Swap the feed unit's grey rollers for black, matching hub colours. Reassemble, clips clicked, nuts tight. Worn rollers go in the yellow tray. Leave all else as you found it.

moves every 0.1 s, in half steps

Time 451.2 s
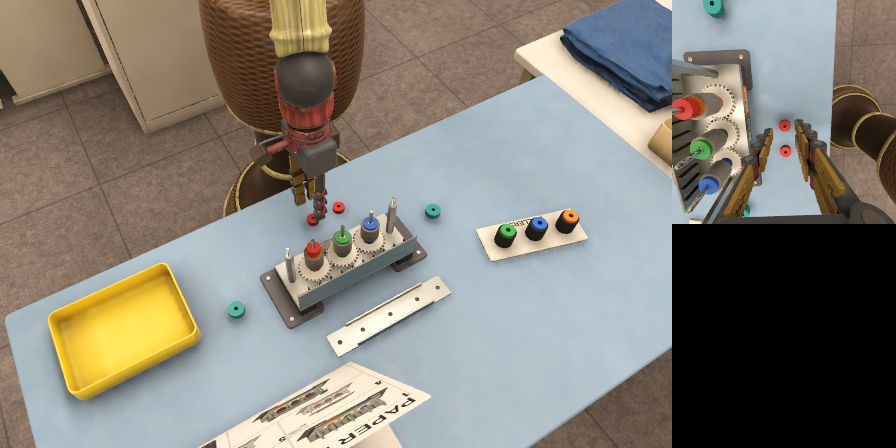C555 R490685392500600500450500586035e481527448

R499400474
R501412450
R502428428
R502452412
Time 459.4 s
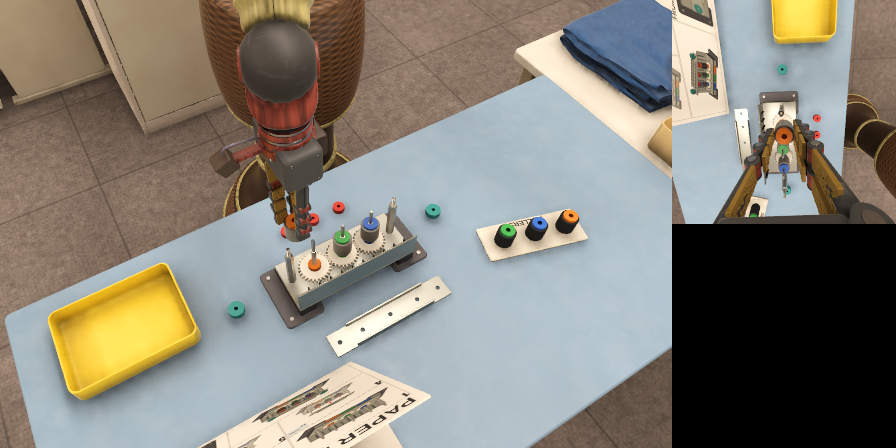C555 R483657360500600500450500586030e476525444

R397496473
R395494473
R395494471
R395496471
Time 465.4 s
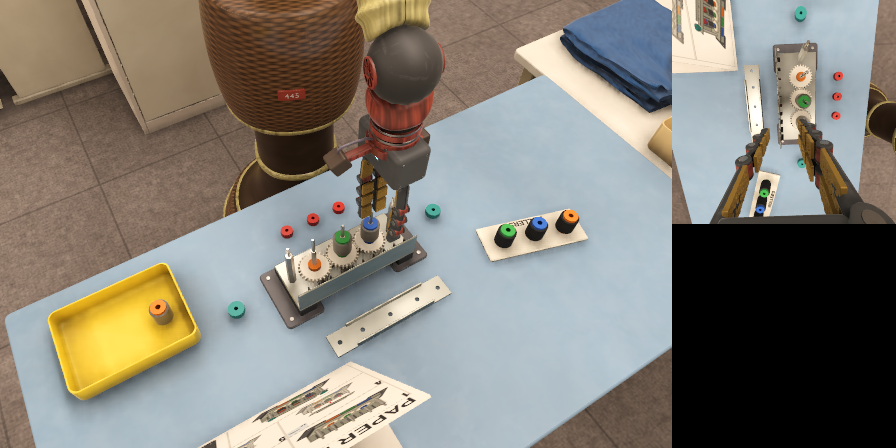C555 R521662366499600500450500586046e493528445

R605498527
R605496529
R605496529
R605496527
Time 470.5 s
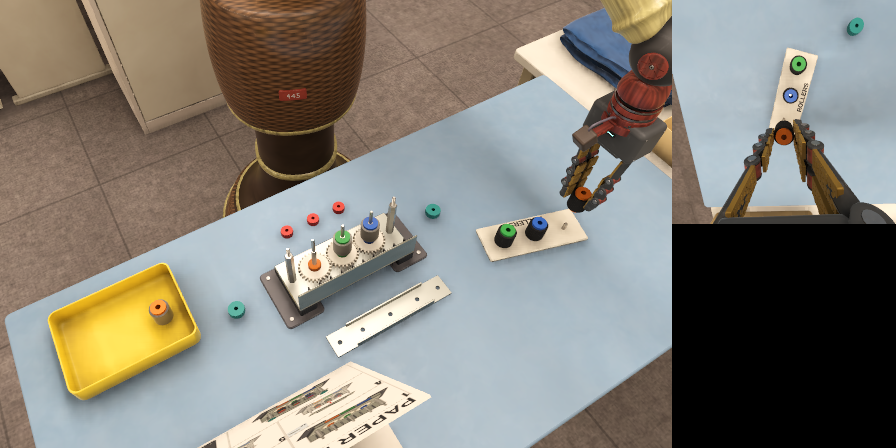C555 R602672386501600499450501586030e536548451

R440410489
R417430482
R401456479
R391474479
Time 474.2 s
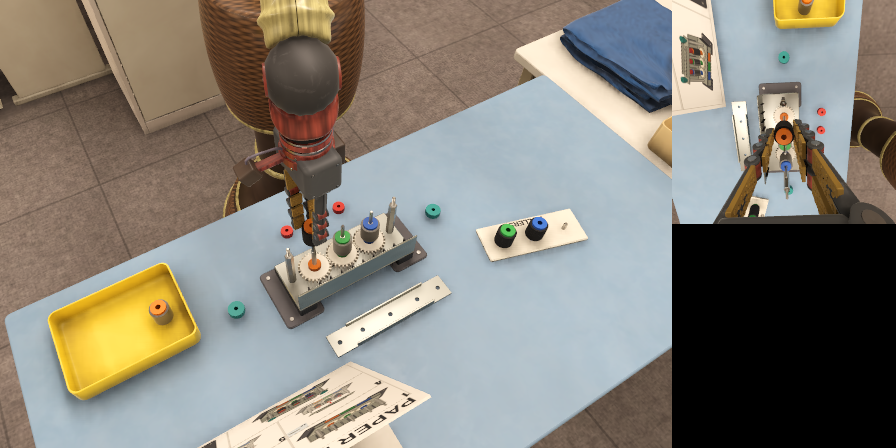C555 R491663362500600500450500586030e480527444

R498522502
R498528504
R498530502
R498522502
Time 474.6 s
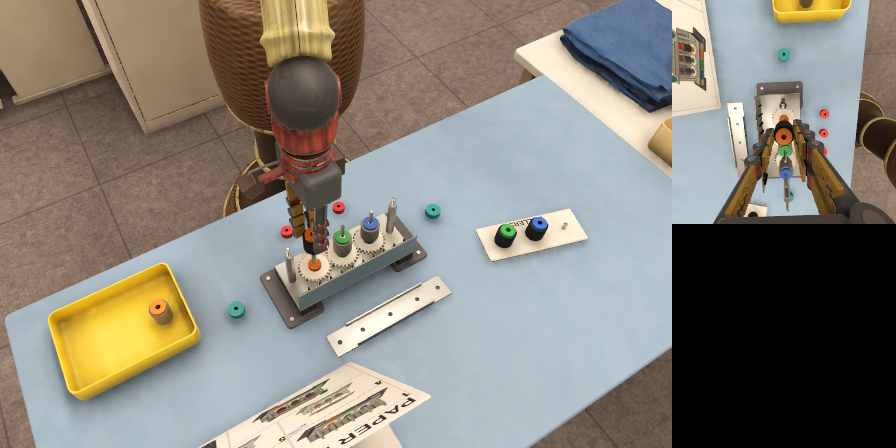C555 R491670362500600501450499586030e480530441

R498514502
R498508502
R498506504
R498502502
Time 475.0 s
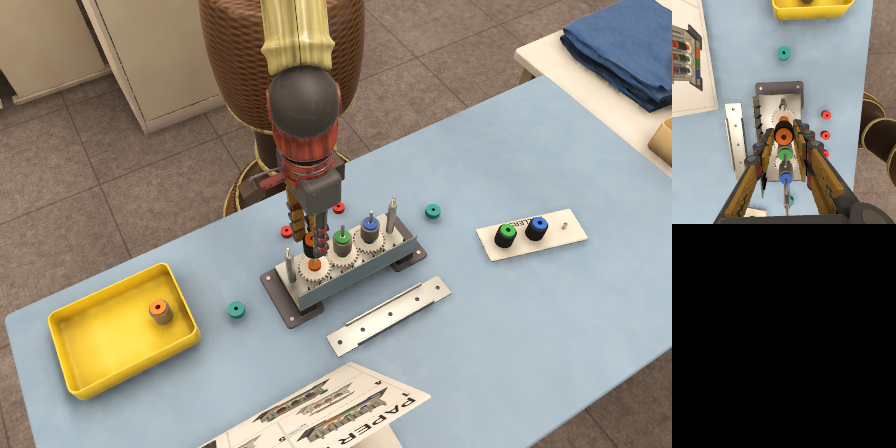C555 R491672363500600500450500586030e481531440

hold
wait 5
R498496504
hold
hold
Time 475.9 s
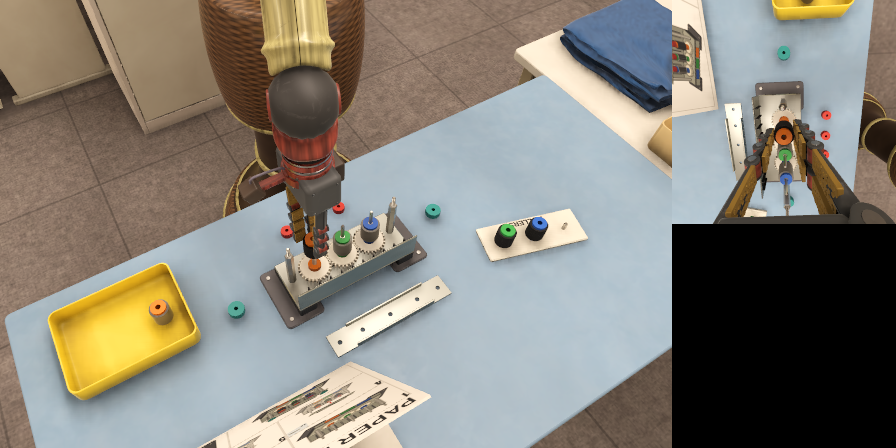C555 R491672363500600500450500586030e481531440

R498510502
R498524502
R498534502
R498534502
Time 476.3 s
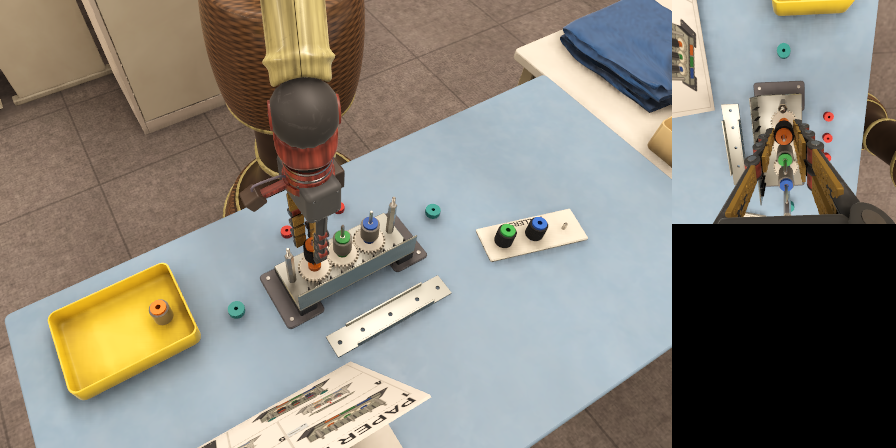C555 R491677363500600501450499586030e481534438

R498524502
R498516504498500500516
R498508504
hold
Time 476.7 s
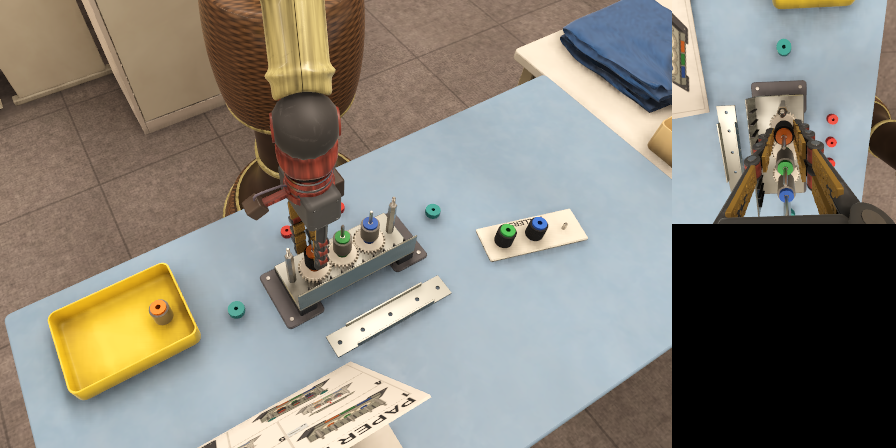C555 R491681363500600500450500586030e481536436

hold
hold
hold
hold
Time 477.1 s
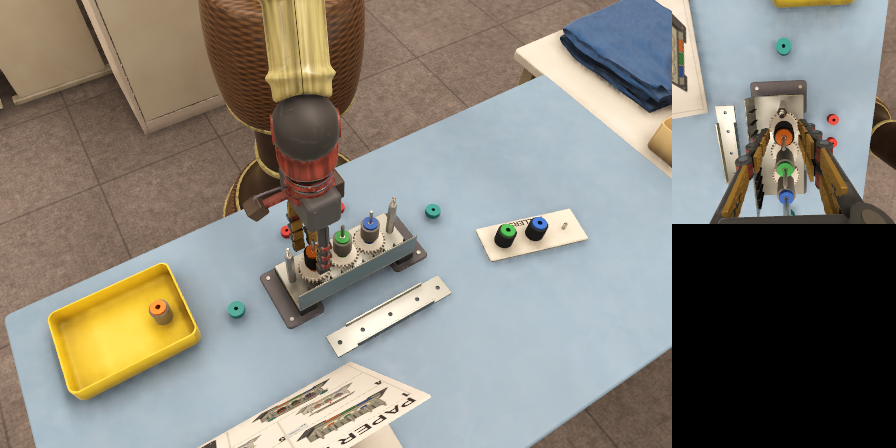C555 R491682363500600500450500586046e481537436

hold
hold
hold
R510494506
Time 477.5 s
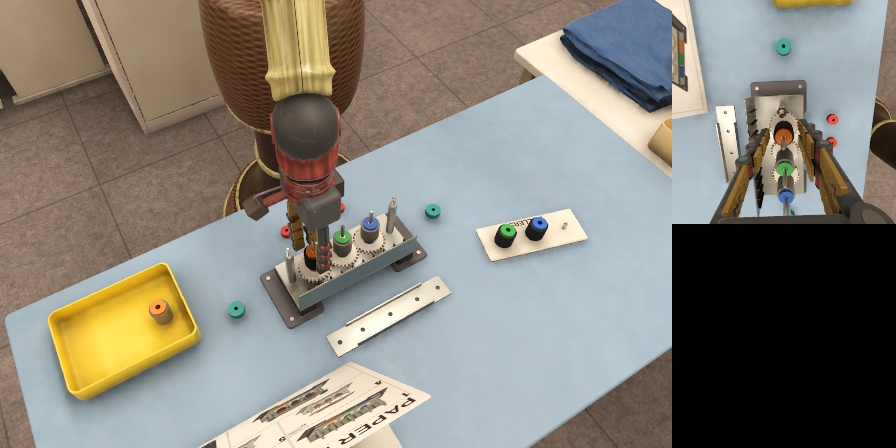C555 R491682363500600500450500586046e481536436

R523490515
R541488526
R550492533
R545496526
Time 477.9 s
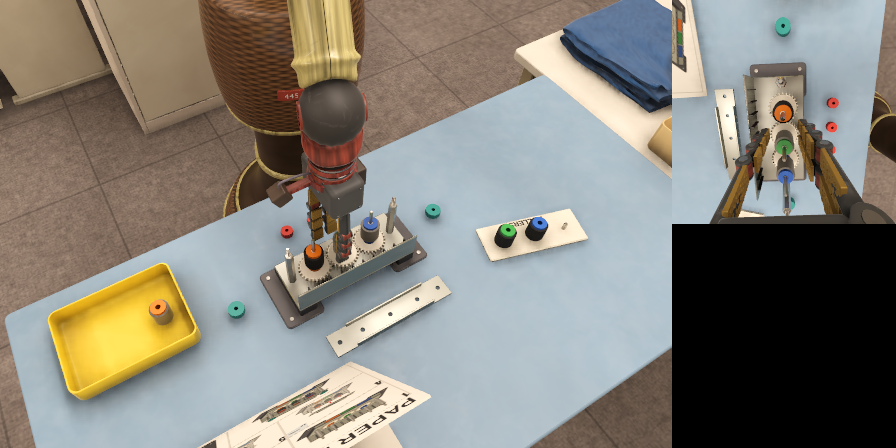C555 R500680368500600500450500586046e485534439

R529500517502500500478
R512502509
hold
hold
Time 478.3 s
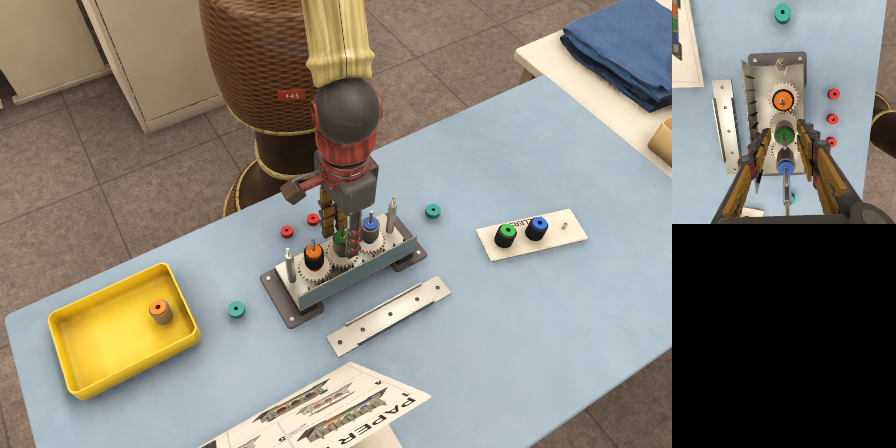C555 R503681369499600501450499586038e487534440

hold
hold
hold
R498498502
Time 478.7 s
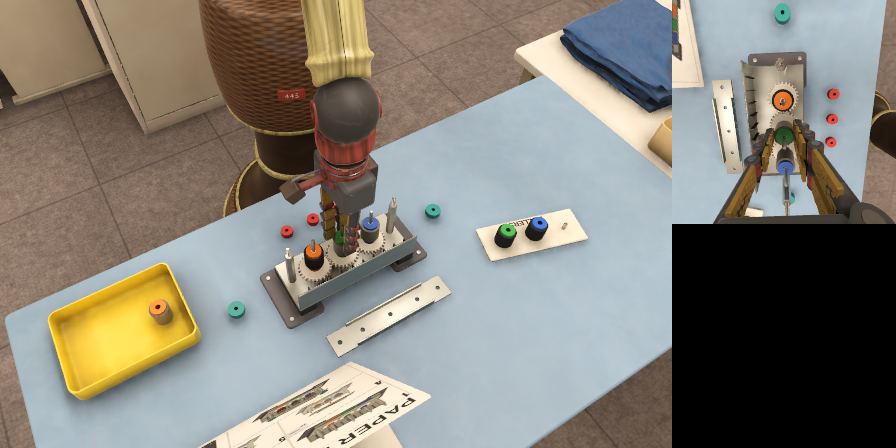C555 R503681369499600500450499586030e487534440

R498498502500500500492e501500488
Re501500488
Re501500488
Re501500488
Re501500488
Re501500488
R498494502
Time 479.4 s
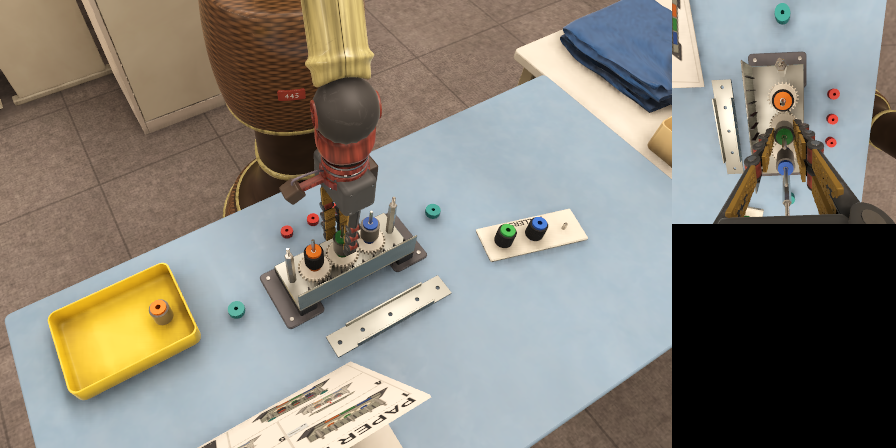C555 R503681369500600500450499586030e487534440

R498476502
R498454502
R498424502
R498404502
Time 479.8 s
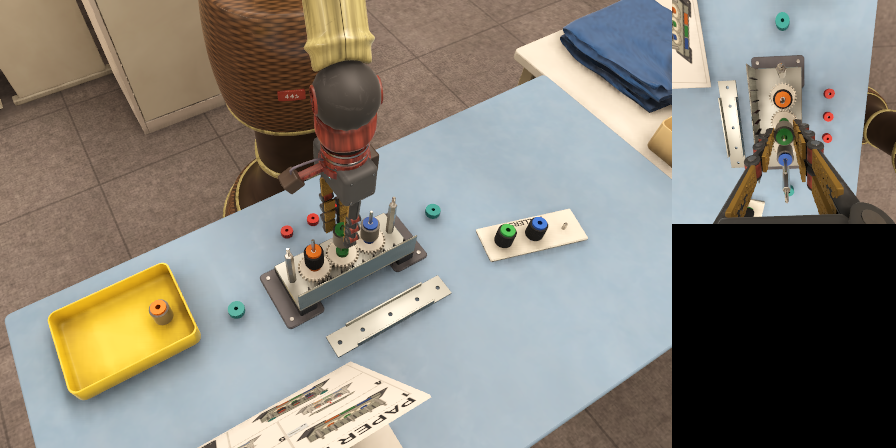C555 R503673369499600500450500586030e486530443

R492404500
R480422495
R453450484
R425476472
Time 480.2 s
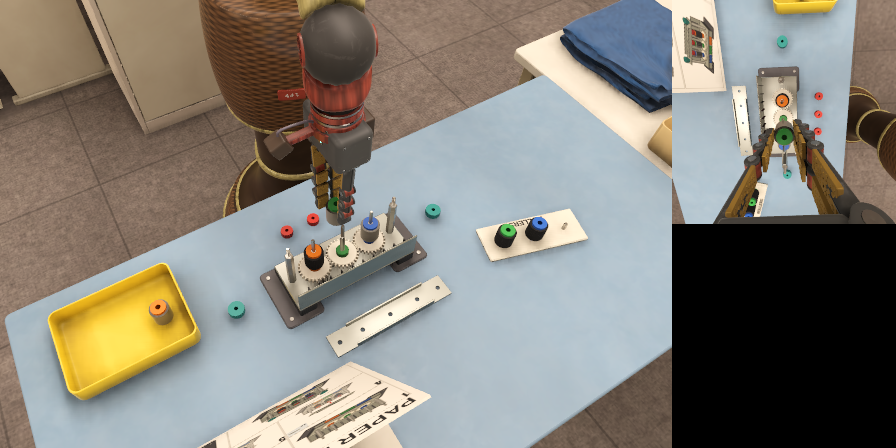C555 R499657368499600500450500586030e483523449

R404492465
R396496465
R396496465498500500500
R396496465
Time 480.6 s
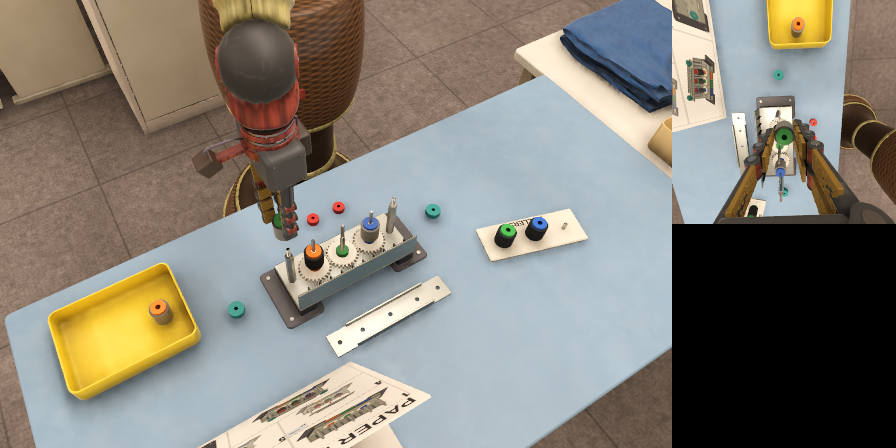C555 R478657360501600501450500586030e474525445

R396496465
R396498463
R396496463
R396498463
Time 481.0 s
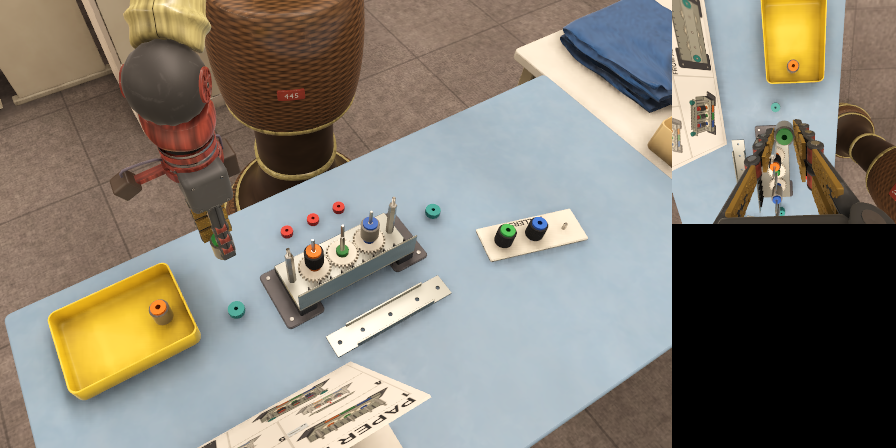C555 R457657352501600501450500586030e464529440

R396496465
R398498465
R400504465
R404518465
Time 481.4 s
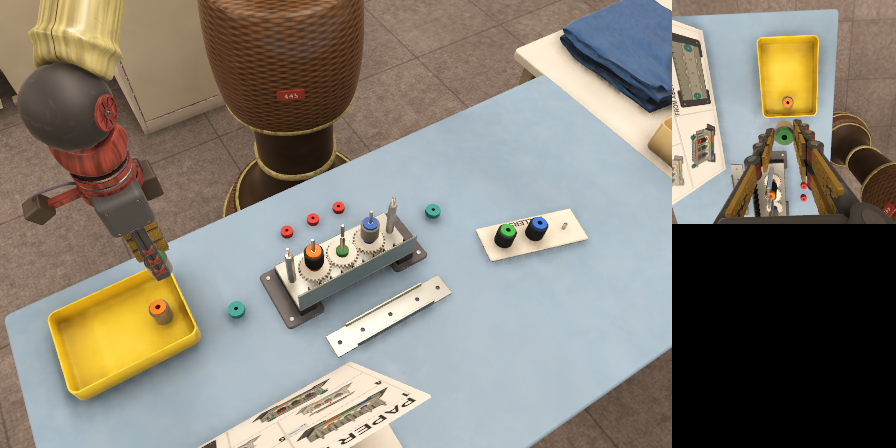C555 R435657344501600501450500586030e453536434

R413540470
R427564474
R453576484
R476574493
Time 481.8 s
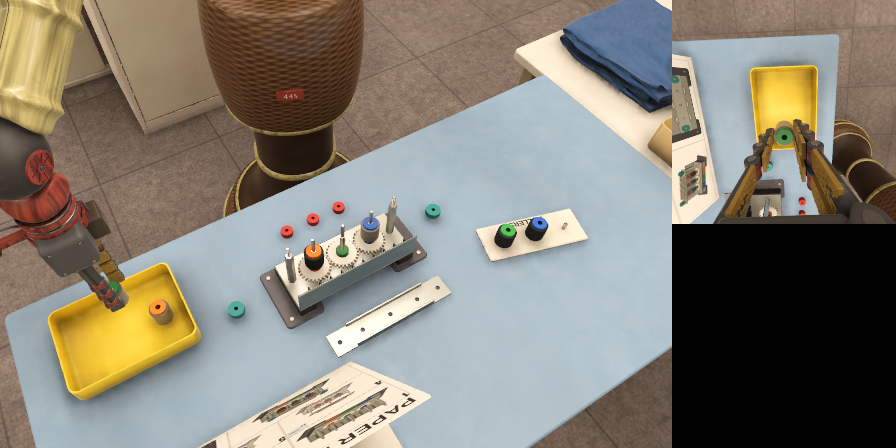C555 R419669338501600501450500586030e444549427

R494558498
R502538502
R504516502
hold
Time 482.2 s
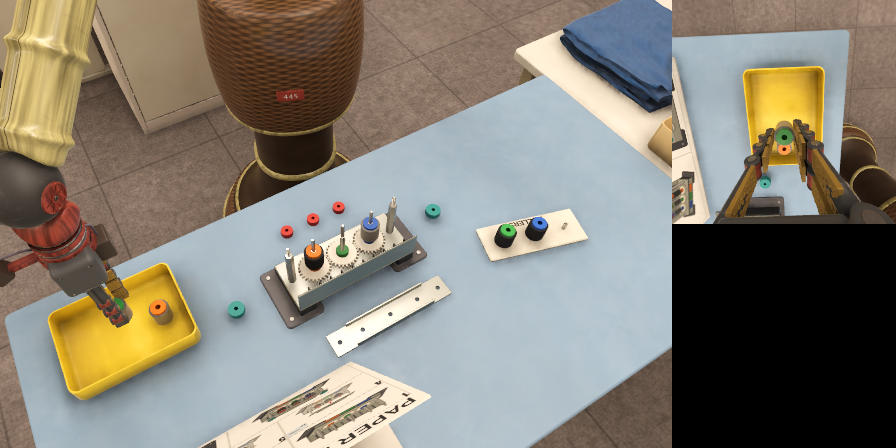C555 R418679337500600500450500586030e443554424

hold
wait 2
R504496502
R506496502
hold
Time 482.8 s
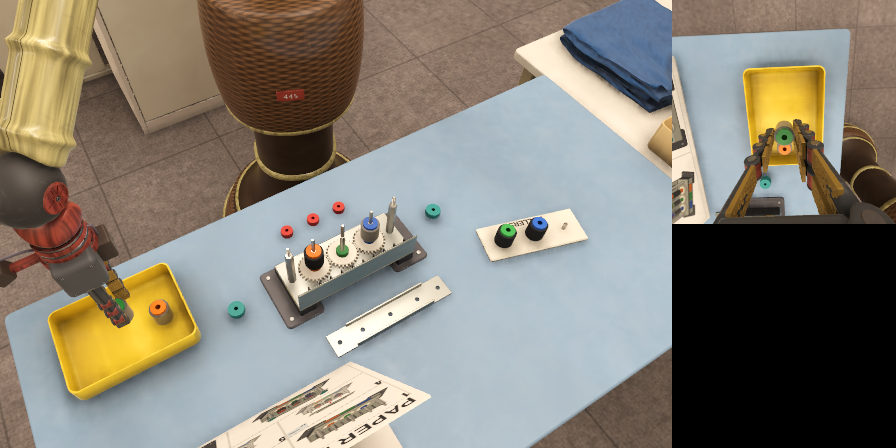C555 R419679337500600500450500586030e443554424

hold
hold
R502516504
R502538504
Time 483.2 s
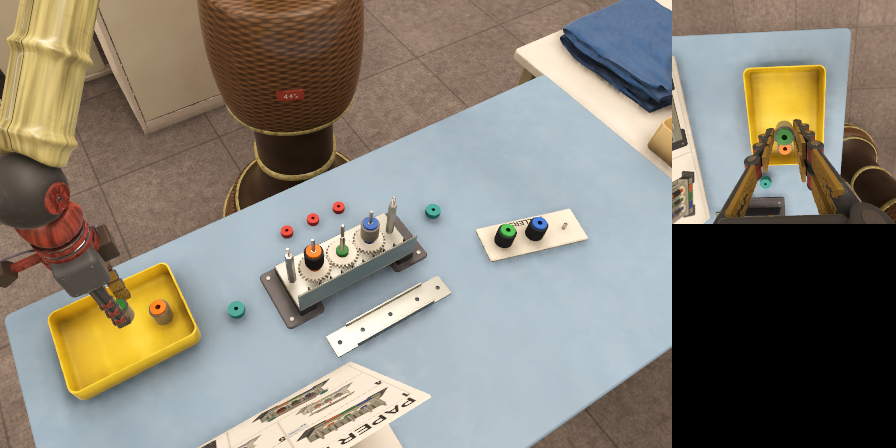C555 R419680337500600500450500586030e443554424

R502554504
R502548500
R502536502
R502520502498500502516
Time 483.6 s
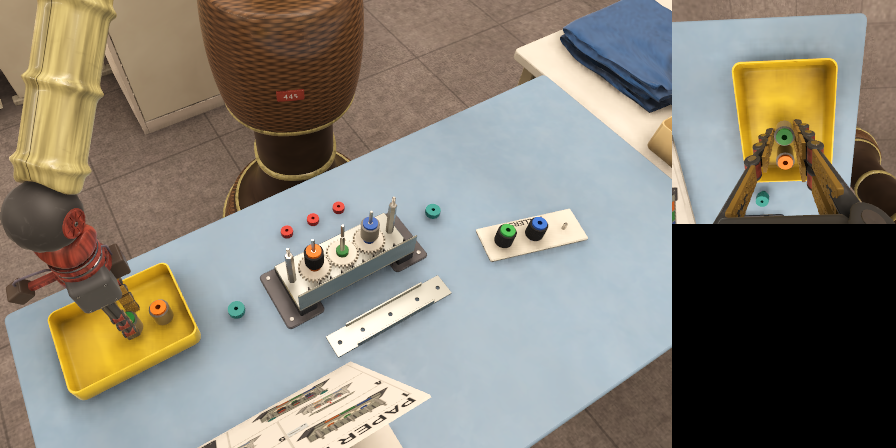C555 R419691337500600500450500586030e443561421

R502508504
R502502504500500500500
hold
hold
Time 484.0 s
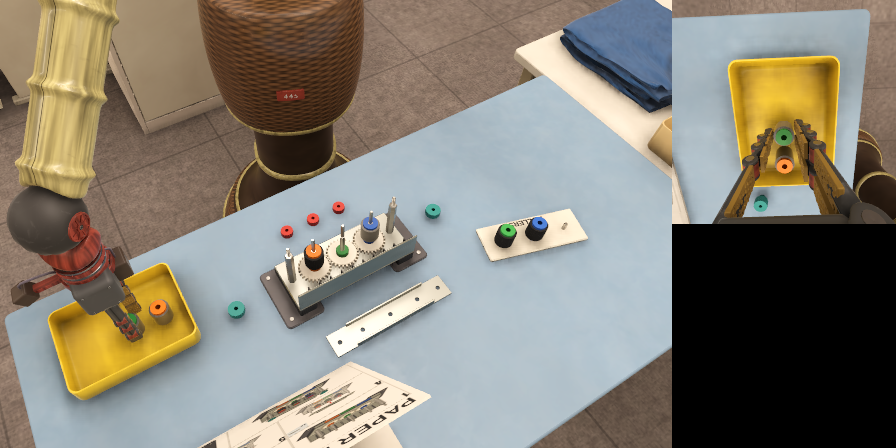C555 R419693337500600500450500586037e443562421

hold
hold
hold
hold
R502476502
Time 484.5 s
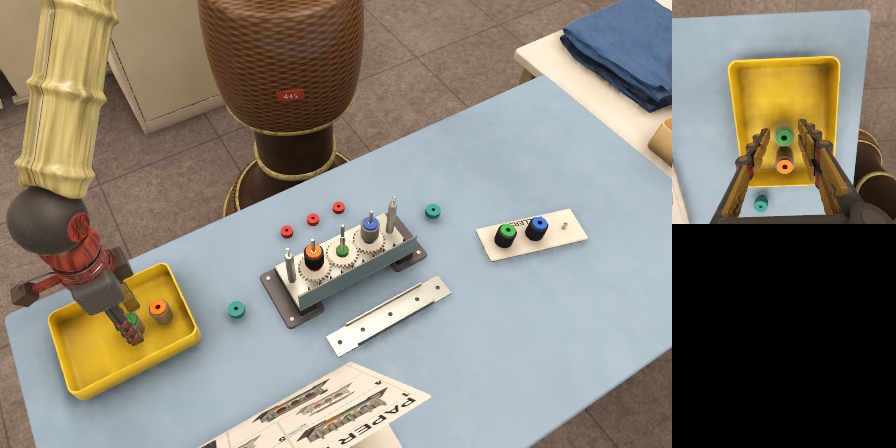C555 R419693337500600500450500586046e443562421

R502450502
R506416502
R514400507
R532394510
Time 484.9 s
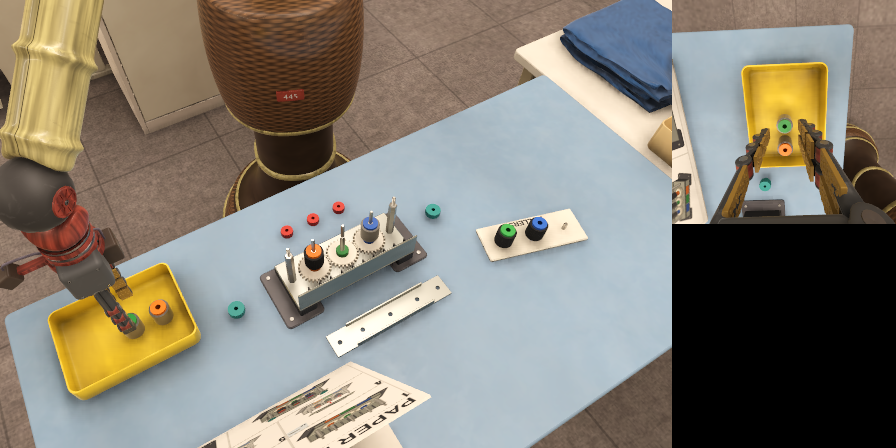C555 R420678337500600500450500586046e444553425

R553404517
R579426522
R599450527
R609474531
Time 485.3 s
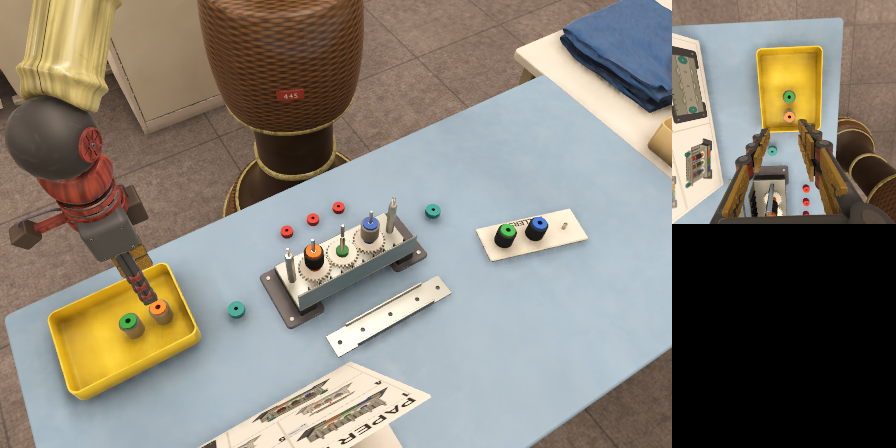C555 R434663341500600500450500586046e453540431

R611488532
R611496532
R611498532
R611496530
